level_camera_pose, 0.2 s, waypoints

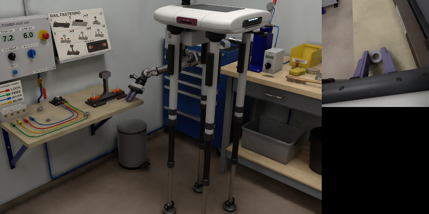R -219 862 2070, -54 64 -55, -72 -1 69, 26. Base. Camera 880, 0 41 91, 100 0 0
R445716767446564445428499569026 B500500500

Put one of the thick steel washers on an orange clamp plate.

R445712768447565445428500570000
